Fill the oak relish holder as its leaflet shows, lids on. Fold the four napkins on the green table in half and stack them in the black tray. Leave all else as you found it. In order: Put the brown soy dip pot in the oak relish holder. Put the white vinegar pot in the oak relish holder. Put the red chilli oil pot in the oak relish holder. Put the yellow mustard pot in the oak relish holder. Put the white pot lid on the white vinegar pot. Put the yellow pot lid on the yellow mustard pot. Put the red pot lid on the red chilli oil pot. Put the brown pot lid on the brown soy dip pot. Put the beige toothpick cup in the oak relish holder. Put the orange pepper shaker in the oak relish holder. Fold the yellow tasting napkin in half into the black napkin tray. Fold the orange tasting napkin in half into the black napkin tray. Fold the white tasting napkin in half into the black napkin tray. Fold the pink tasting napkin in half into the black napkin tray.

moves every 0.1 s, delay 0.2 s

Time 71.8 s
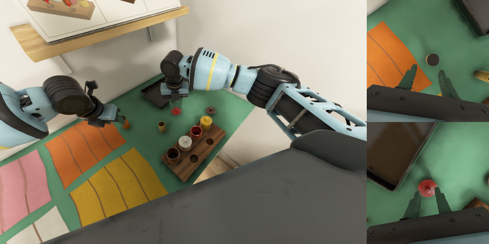C555 R493614349500600500600500508032e563558317 L433605319502595531600500495049e380544246 E481554

R500508500
hold
hold
R500500500500500500493
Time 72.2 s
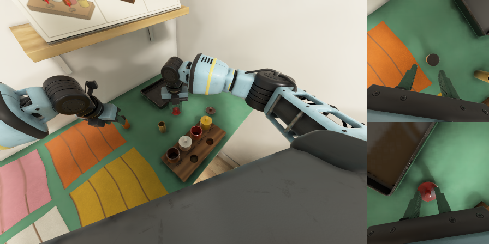C555 R492617349500600500600500508032e563560316 L433605319502595531600500495049e380544246 E481554

Re501496501
R500500500500500500493
R500499500500500500493
R500500499500500500493
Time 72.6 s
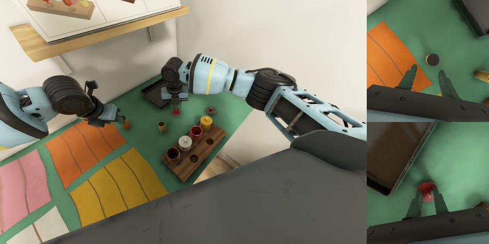C555 R493617349500600500600500508018e563559317 L433605319502595531600500494049e380544246 E481554

R500500500500500500493
R500500500500500500495
hold
R500500500500500500495
R500500500500500500504
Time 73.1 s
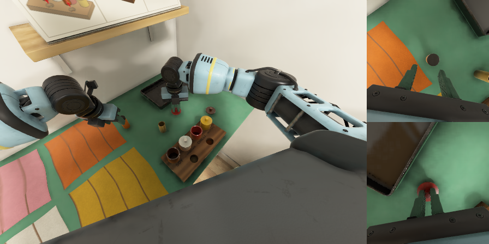C555 R493617348500600500600500509013e563559317 L433605319502595531600500495049e380544246 E481554

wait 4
R500496500
R500491500
R502484498
R504479494
R509477484
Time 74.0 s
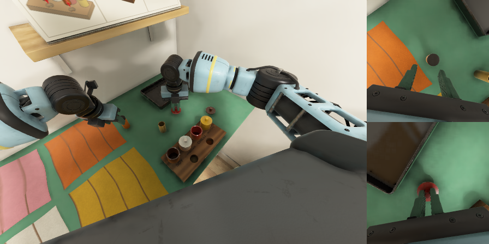C555 R493613348500600500600500508013e564558317 L433605319502595531600500495049e380544246 E481554

R515477473
R519478467
R521480464499500500500e530493498
R523486463e529494497
